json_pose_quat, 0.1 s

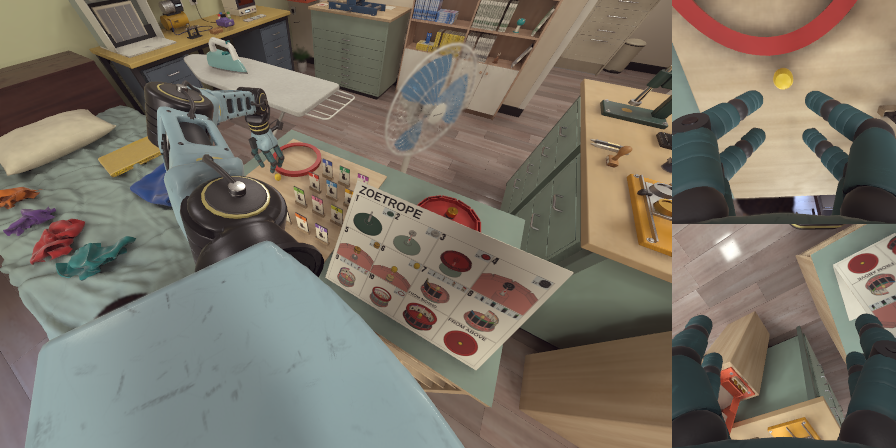R 418 -215 356, 0 0 -100, 0 100 0, 112, tips 19 -66 131, 19 66 131, -19 66 131, -19 -66 131. L 227 741 94, 0 -1 -100, 38 -92 1, 33, tips 19 25 131, 19 -25 131, -19 -25 131, -19 25 131. Base. Head 59 54. Camera 90 64 622, 31 50 -81, 85 -52 0
{"right": {"position": [0.418, -0.215, 0.356], "rotation": [0.001, 0.000, -1.000, 0.001], "gripper": 0.112, "thumb": [0.019, -0.066, 0.131], "index": [0.019, 0.066, 0.131], "middle": [-0.019, 0.066, 0.131], "ring": [-0.019, -0.066, 0.131]}, "left": {"position": [0.227, 0.741, 0.094], "rotation": [0.004, 0.981, 0.195, 0.000], "gripper": 0.033, "thumb": [0.019, 0.025, 0.131], "index": [0.019, -0.025, 0.131], "middle": [-0.019, -0.025, 0.131], "ring": [-0.019, 0.025, 0.131]}, "base": [0.000, 0.000, 0.000], "head": [1.023, 0.942]}

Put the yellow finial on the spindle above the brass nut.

{"right": {"rotation": [0.001, 0.000, -1.000, 0.000]}, "left": {"position": [0.225, 0.740, 0.041], "rotation": [0.004, 0.975, 0.221, -0.001], "gripper": 0.028, "thumb": [0.019, 0.021, 0.131], "index": [0.019, -0.021, 0.131], "middle": [-0.019, -0.021, 0.131], "ring": [-0.019, 0.021, 0.131]}, "head": [1.021, 0.941]}
